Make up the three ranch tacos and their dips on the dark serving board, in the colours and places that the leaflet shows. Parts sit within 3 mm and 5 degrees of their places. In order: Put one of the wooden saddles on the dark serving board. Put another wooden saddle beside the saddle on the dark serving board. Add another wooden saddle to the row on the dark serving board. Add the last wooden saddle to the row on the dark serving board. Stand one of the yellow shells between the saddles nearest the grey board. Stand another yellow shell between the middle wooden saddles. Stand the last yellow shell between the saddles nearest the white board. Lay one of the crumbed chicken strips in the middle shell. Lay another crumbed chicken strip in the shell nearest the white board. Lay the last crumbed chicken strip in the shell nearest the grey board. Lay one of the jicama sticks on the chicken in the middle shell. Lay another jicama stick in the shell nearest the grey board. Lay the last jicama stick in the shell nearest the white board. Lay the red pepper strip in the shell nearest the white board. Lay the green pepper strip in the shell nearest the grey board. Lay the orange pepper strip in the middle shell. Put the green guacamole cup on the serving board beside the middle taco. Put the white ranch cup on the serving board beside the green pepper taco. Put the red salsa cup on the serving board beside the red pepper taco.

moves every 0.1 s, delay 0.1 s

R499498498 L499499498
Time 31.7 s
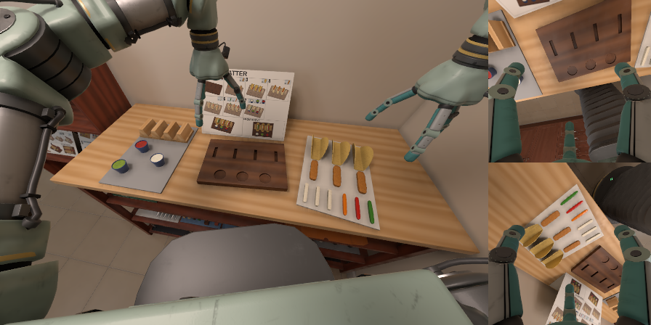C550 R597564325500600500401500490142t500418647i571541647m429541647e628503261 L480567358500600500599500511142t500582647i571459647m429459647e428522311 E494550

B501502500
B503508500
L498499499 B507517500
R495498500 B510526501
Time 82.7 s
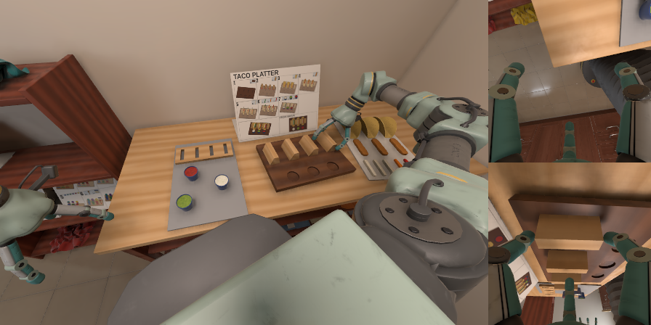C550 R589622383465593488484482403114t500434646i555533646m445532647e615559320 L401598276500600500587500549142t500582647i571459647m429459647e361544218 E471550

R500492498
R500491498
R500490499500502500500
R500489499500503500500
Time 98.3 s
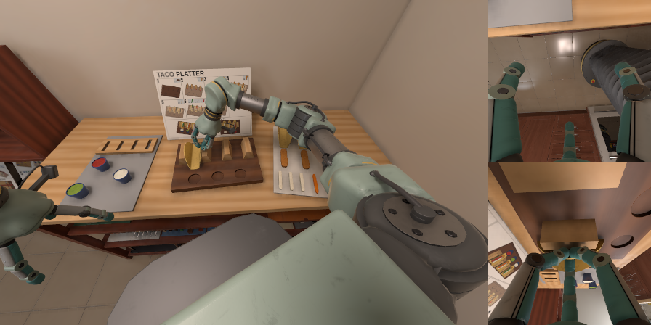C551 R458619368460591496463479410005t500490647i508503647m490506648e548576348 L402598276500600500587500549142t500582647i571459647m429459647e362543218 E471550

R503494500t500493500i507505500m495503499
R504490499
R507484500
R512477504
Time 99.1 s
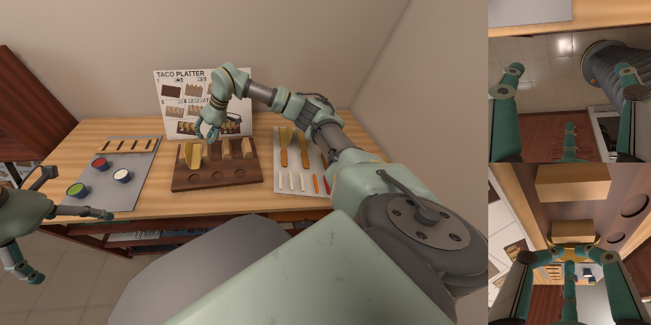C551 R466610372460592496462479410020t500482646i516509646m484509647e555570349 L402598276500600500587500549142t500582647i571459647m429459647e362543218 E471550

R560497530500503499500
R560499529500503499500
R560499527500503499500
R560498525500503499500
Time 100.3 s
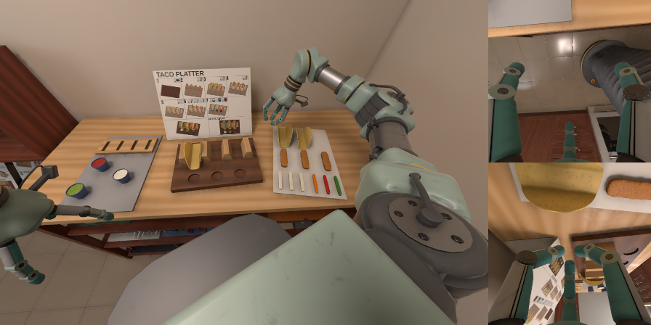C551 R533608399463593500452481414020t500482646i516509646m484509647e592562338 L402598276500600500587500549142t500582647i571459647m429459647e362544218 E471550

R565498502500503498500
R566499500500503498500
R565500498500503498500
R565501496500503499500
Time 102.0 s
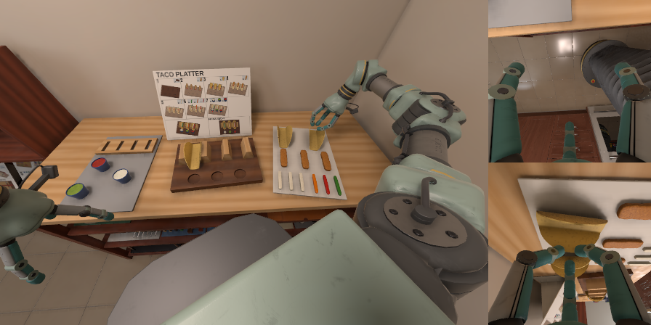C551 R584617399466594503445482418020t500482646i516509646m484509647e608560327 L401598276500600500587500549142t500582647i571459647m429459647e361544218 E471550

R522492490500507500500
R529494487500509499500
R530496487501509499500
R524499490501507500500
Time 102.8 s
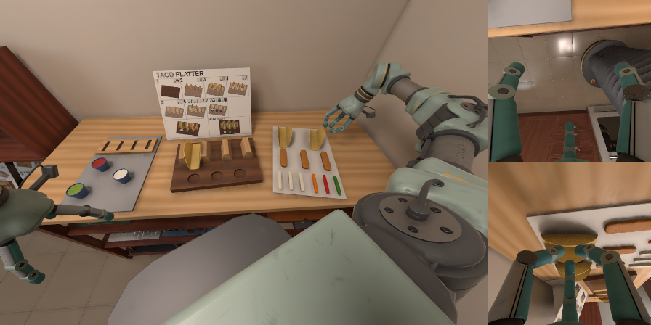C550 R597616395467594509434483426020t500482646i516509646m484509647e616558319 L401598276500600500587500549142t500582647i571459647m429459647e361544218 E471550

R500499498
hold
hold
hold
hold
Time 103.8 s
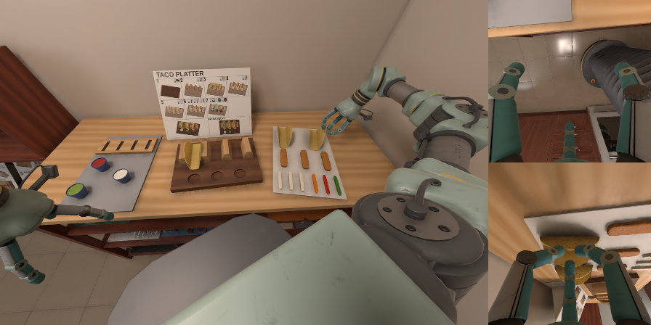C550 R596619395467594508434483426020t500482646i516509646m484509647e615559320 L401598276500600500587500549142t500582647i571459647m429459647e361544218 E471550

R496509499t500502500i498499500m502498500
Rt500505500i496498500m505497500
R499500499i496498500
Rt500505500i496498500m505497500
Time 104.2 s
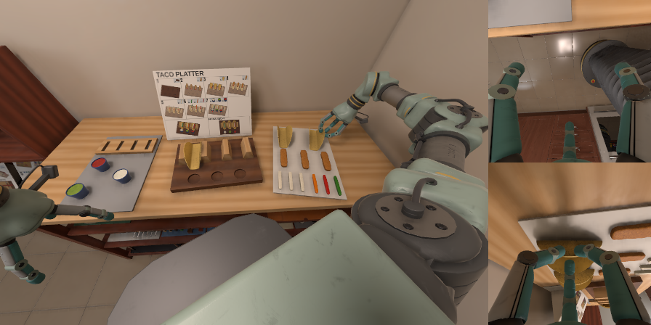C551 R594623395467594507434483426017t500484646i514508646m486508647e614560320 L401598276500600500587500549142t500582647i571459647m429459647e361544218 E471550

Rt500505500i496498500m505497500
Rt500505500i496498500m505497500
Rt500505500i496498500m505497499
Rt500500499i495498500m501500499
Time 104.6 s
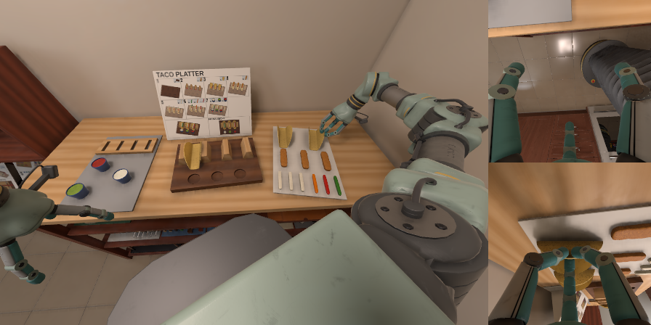C551 R594623396467594507434483426006t500490647i510505647m491505648e614560321 L401598276500600500587500549142t500582647i571459647m429459647e361544218 E471550

Rt500499500i495497500
Rt500502499i498499499m504497498
Rt500506498i495497496m509495496
Rt500508497i493497495m511494495
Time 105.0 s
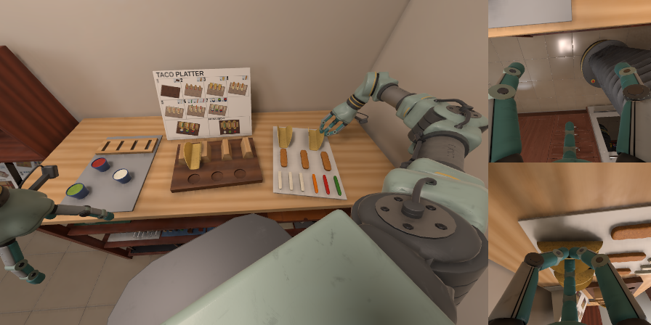C551 R594623396467594507434483426004t500490647i507503648m490506648e614560321 L401598276500600500587500549142t500582647i571459647m429459647e361544218 E471550

hold
hold
R499496498
R499491498
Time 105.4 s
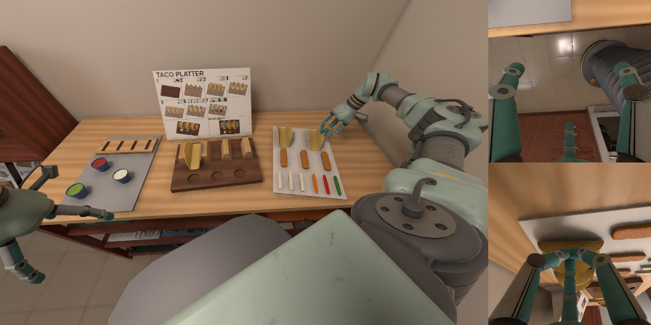C551 R594623396467594507434483426001t500492646i507503646m492505648e614560321 L401598276500600500587500549142t500582647i571459647m429459647e361544218 E471550

R498483497
R495473496
R487465491500498501500
R473461484501496501500
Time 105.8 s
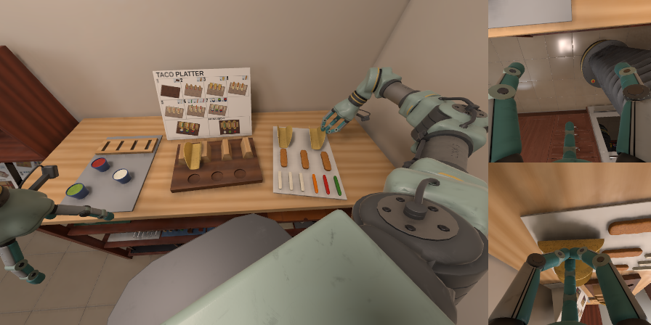C551 R594619395467594508434483427001t500492646i507503646m492506648e615559320 L401598276500600500587500549142t500582647i571459647m429459647e361544218 E471550

R461462477501495501500
R451468472500494501500
R446476470500494501500
R442483470500494501500
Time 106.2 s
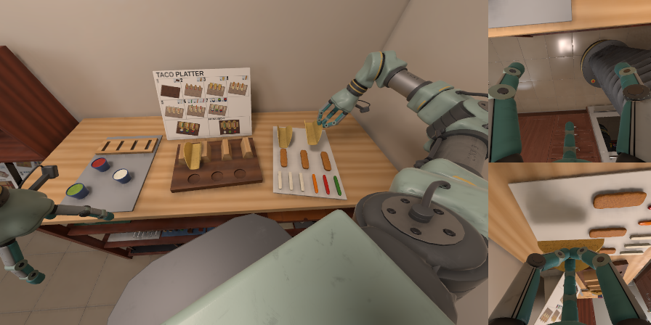C550 R581606388466594507439483423001t500492646i507503646m492506648e618555316 L401598276500600500587500549142t500582647i571459647m429459647e361544218 E471550

R441487471500494501500
R439491472499494502500
R438493475499494502500
R437495477500494502500
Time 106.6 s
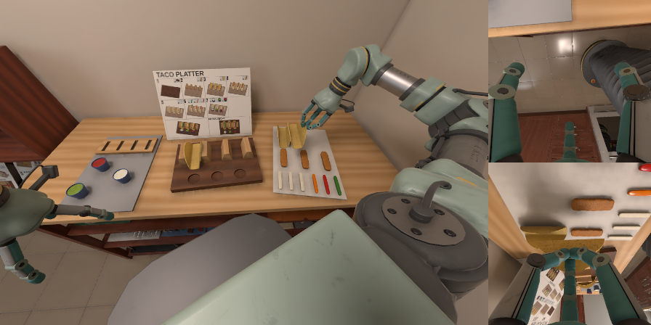C550 R560601378465594504445483418001t500492646i507503646m492506648e618555317 L401598276500600500587500549142t500582647i571459647m429459647e362544218 E471550

R437496481500494502500
R436497484500494501500
R435497487500494501500
R434498491500494501500
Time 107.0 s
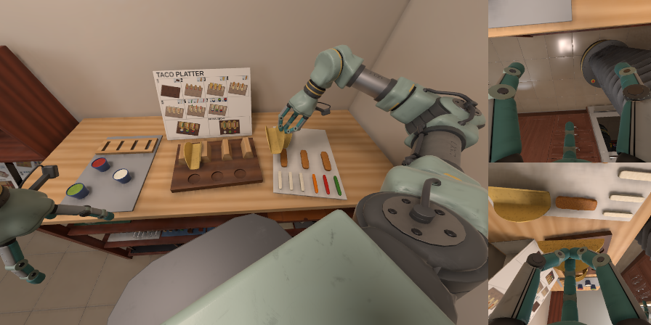C550 R537600371463593501451482415001t500492646i507503646m492506648e610558325 L401598276500600500587500549142t500582647i571459647m429459647e362544218 E471550

R434498494500494502500
R434498497500494502500
R434498500500494501500
R434498503500495501500
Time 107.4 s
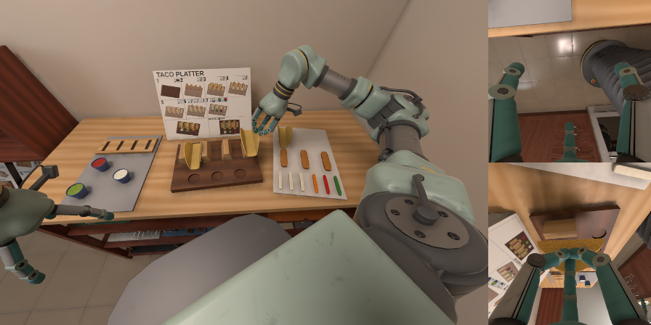C551 R512600369462593498458481411001t500492646i507503646m492506648e595562337 L401598276500600500587500549142t500582647i571459647m429459647e362544218 E471550

R436499504500495501500
R441501505501495501500
R452505504501496501500
R469512503
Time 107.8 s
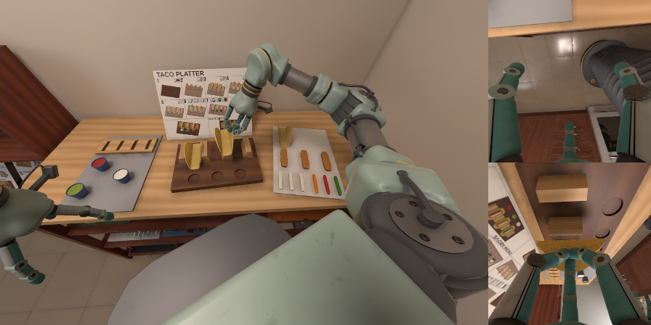C551 R489600370462592495465480409001t500492646i507503646m492506648e574564346 L402598276500600500587500549142t500582647i571459647m429459647e362543218 E471550

R485516501
R496517500
R500512499
R500507499
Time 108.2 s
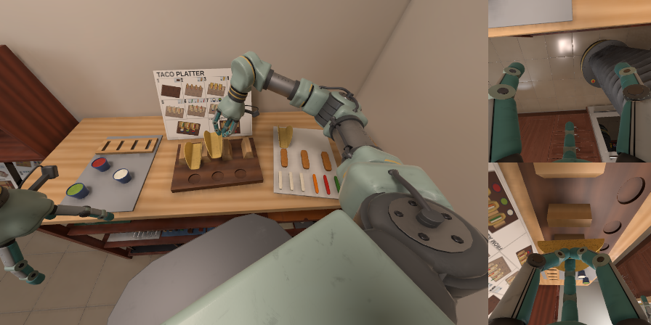C551 R480605371461592495466481408001t500492646i507503646m492506648e567567347 L402598276500600500587500549142t500582647i571459647m429459647e362543218 E471550

R500502499
hold
hold
hold
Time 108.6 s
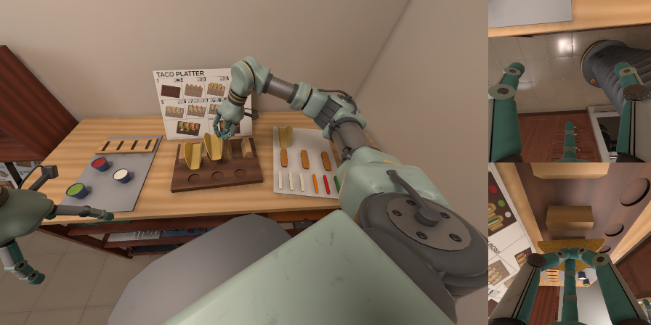C551 R480607371461592495466481408001t500492646i507503646m492506648e567568347 L402598276500600500587500549142t500582647i571459647m429459647e362543218 E471550

hold
R502503499499502501500
R503509499499504503500
R503516499499504503500
R502520499500503502500
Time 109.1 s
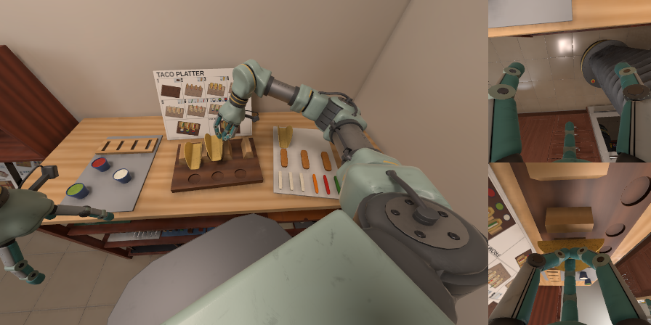C551 R481610371459591495464479409001t500492646i507503646m492506648e568570347 L402598276500600500587500549142t500582647i571459647m429459647e362543218 E471550

R501520500500502501500
R501518500
R501513500
R501510499
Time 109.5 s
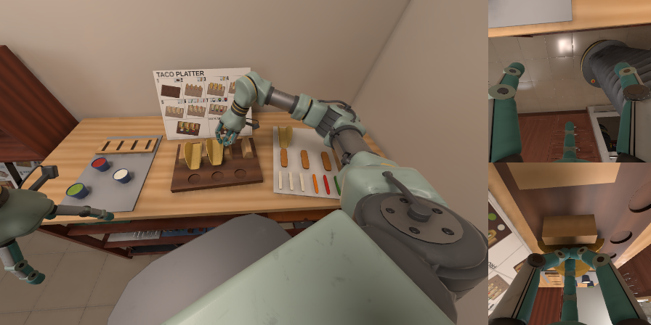C551 R481617371458591496462478410001t500492646i507503646m492506648e569575345 L402598276500600500587500549142t500582647i571459647m429459647e362544218 E471550

hold
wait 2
Rt500504498i494498497m508494495
Rt500502499i498499499m503497498
Rt500499500i501500500m499500500
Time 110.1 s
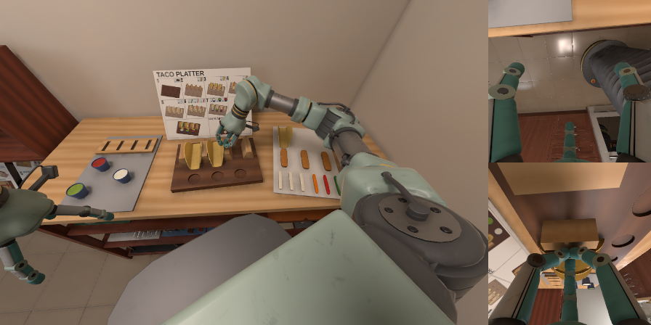C551 R481619371458591496462479410001t500492646i507503646m492506648e569576345 L402598276500600500587500549142t500582647i571459647m429459647e362543218 E471550

R501497499t500498500i502501500m498501500
Rt500497500i503502500m498502500
R501496499t500496500i504502500m497502500
R502496499t500492500i507505500m494503499
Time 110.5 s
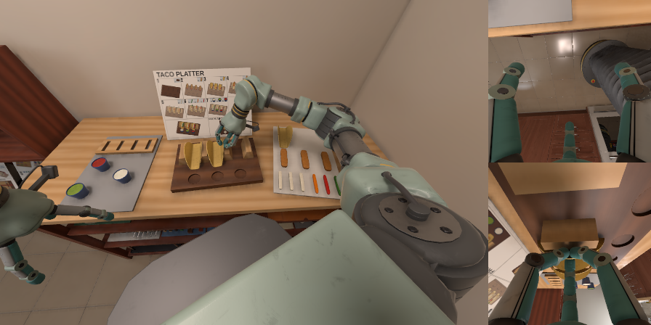C551 R481619371458591496462479410006t500490647i509504646m489507648e569576345 L402598276500600500587500549142t500582647i571459647m429459647e362543218 E471550

R503492499
R505488500m497501499
R510480502
R517474504500501500500
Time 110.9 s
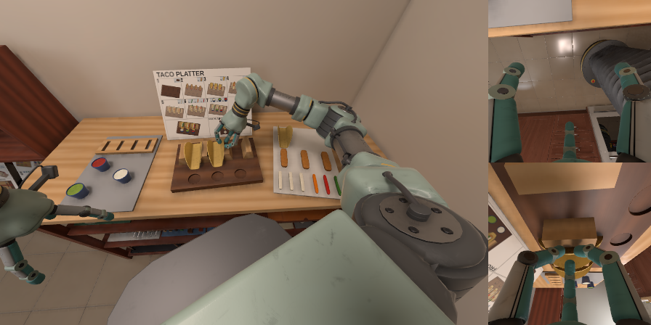C551 R482617372458591496462479410019t500483647i515508646m485509647e570575345 L402598276500600500587500549142t500582647i571459647m429459647e362544218 E471550

R532475509500502499500
R548481516500503498500
R559490520500504498500
R562495522500504498500
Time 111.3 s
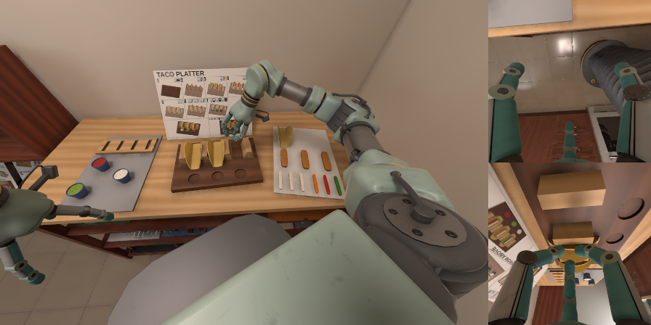C551 R492609375459591497460479411020t500482647i516509646m485509647e577569344 L402598276500600500587500549142t500582647i571459647m429459647e362544218 E471550

R563498522500505498500
R563499521500505498500
R563499521500505498500
R563499521500504498500
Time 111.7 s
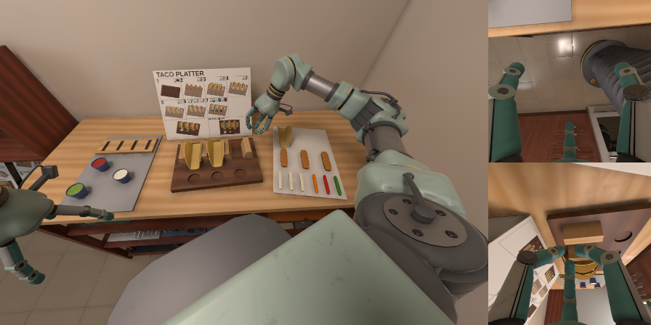C551 R515608384461592500454480413020t500482647i516509646m485509647e591566339 L401598276500600500587500549142t500582647i571459647m429459647e362544218 E471550

R562499521500504498500
R562499521500504498500
R562500521500505498500
R561503521500505497500
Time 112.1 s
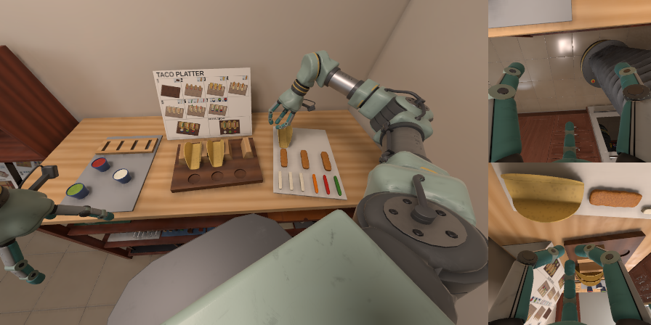C551 R538608392463593501449481416020t500482647i516509646m485509647e600562333 L401598276500600500587500549142t500582647i571459647m429459647e362544218 E471550

R553510518
R542517514501503498500
R525519508
R510516503
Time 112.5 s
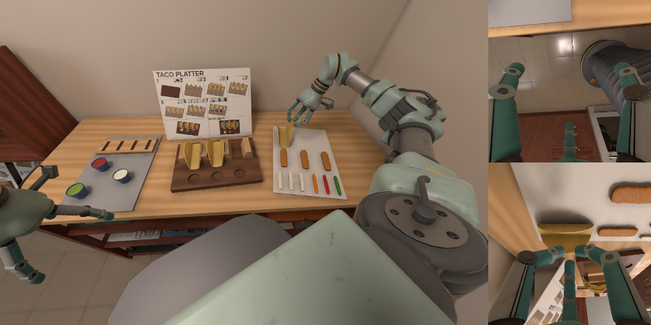C551 R558612400465594503445482418020t500482647i516509646m485509647e602561331 L401598276500600500587500549142t500582647i571459647m429459647e362544218 E471550

R501509500
hold
hold
hold
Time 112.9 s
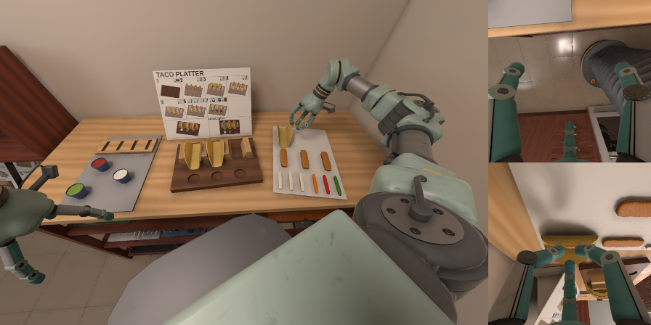C551 R561617401466594504444483419020t500482647i516509646m485509647e603563331 L401598276500600500587500549142t500582647i571459647m429459647e362544218 E471550

R499499499
hold
hold
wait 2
R498502498
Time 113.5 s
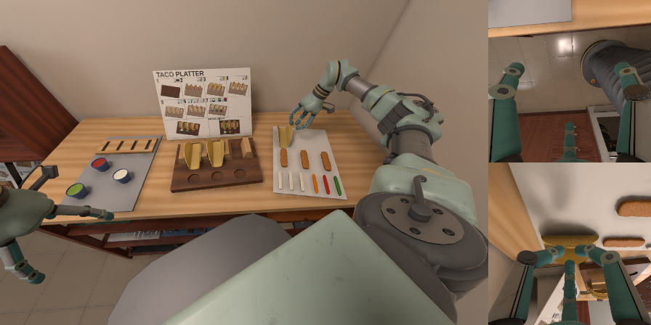C551 R560617401466594504444483419020t500482647i516509646m485509647e602563331 L401598276500600500587500549142t500582647i571459647m429459647e362544218 E471550

R496507498
R495511499
R494513499
R495511499
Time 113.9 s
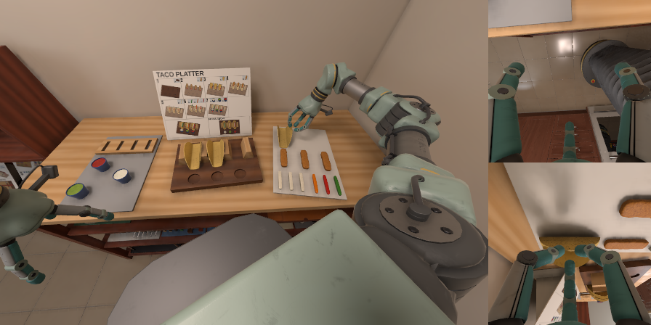C551 R559620401466594504444483419020t500482647i516509646m485509647e602564331 L401598276500600500587500549142t500582647i571459647m429459647e362544218 E471550

R497508498t500503500i498499500m502498500
Rt500505500i496498500m505497500
R499500499t500505500i496498500
Rt500505500i496498500m505497500
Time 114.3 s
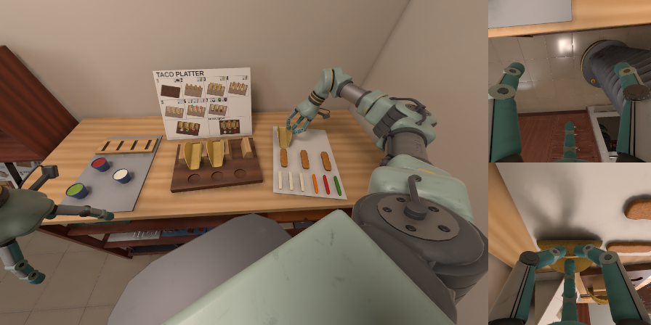C551 R558623401466594504444483419014t500486647i514508647m487507647e601566331 L401598276500600500587500549142t500582647i571459647m429459647e362544218 E471550

Rt500505500i496498500m505497500
Rt500505500i496498500m505497500
Rt500505500i495498500m501499499
Rt500500499i495497500
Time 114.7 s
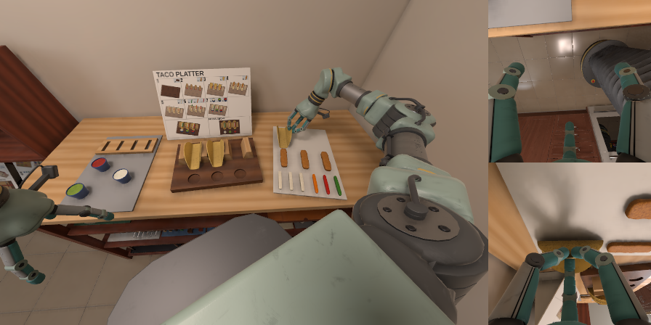C551 R558623401466594504444483419005t500491647i510505647m491505648e601566332 L401598276500600500587500549142t500582647i571459647m429459647e362544218 E471550

Rt500499499i495497499
Rt500504499i497498498m505497498
Rt500508497i494497495m510495495
Rt500508497i494497495m510495495
